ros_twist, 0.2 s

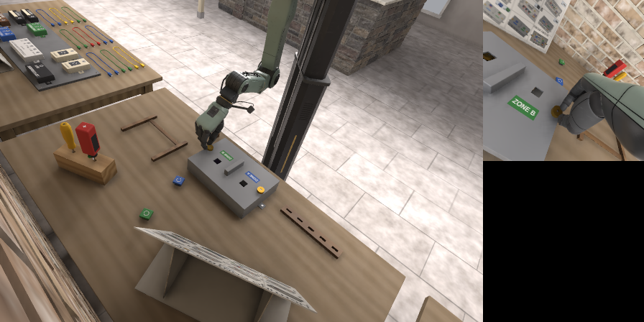R 306 353 81, 5 4 -100, 68 73 7, 0, tips 15 45 146, 21 71 148, 8 54 76, -13 51 67. Base. Camera 319 1163 835, -14 -69 -71, -99 2 17

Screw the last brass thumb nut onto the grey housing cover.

twist: {linear: {x: 0.020, y: -0.016, z: -0.005}, angular: {x: -0.02, y: -0.01, z: 0.35}}
gripper: {position: 0.000}
thumb: {thumb_x: 0.000, thumb_y: 0.000, thumb_z: 0.000}
index: {index_x: 0.000, index_y: 0.000, index_z: 0.000}
middle: {middle_x: 0.000, middle_y: 0.000, middle_z: 0.000}
ring: {ring_x: 0.000, ring_y: 0.000, ring_z: 0.000}
cmd_vel: {linear: {x: 0.002, y: 0.000}, angular: {z: -0.01}}
